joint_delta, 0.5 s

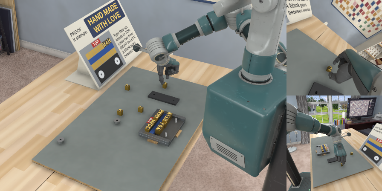R joints 102 38 -125 94 -111 87 -47, 576 -257 58, 0 -1 -100, 27 -96 1, 16, tips 15 25 124, 15 70 126, 6 43 74, -10 40 66, -21 39 59. Torso joints 749. Camera -283 707 885, 59 -57 -58, -70 -72 0

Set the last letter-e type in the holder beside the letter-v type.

R477497495486488483509501t500500500i500500500m500500500r500500500l500500499
